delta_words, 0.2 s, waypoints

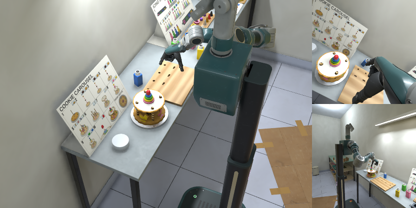R 47 1282 1506, -6 99 -12, -90 0 44, 71, tips 15 -12 123, 15 105 124, 6 43 74, -10 41 66, -22 39 60. Base. Camera 1530, -2 72 70, 100 2 0

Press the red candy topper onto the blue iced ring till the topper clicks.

R right 1 away 1 tipaway 0 open 1t500500500i500500500m500500500l500500500 B500500500
